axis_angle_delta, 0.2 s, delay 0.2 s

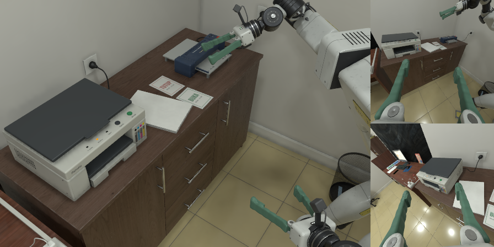R 543 -451 431, 90 6 -42, -3 -98 -20, 124. L 481 128 331, 23 -93 -28, -97 -21 -11, 124. Camera 825 656 1115, -13 -73 -67, -99 17 1

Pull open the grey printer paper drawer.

right position: 0.4 -0.4 -1.6; rotation: 0.88 -0.14 -0.46 2.3; gripper: 11.1
